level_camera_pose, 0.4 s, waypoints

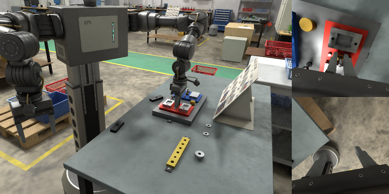R -342 421 570, 0 100 -1, -79 0 -61, 80. L 181 513 980, 0 100 0, -46 0 -89, 17. Base. Camera 1422, 1 44 90, 100 -3 0
R415605392500600499421500439080 L545628495500600500454500411017 B500500500

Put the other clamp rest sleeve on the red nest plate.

L545629495500600500454500411032
